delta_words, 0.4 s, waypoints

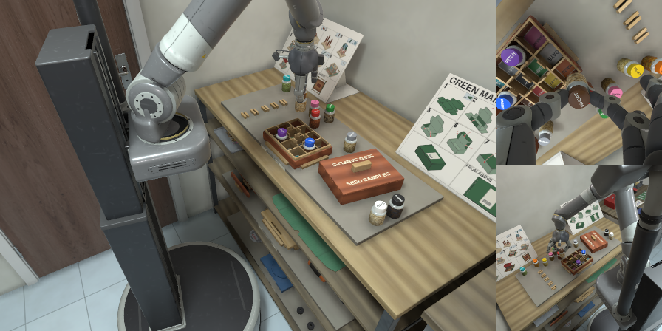R 169 610 1088, 3 99 11, 28 -12 95, 26, tips 0 -26 175, 30 94 176, 0 23 177, -30 96 176. Base. Camera 1633, -2 65 76, 100 3 0

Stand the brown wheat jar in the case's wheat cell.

R right 58 down 13 near 144 tipaway 0 close 14t500511497i500500500m500484495r500501499 B500500500
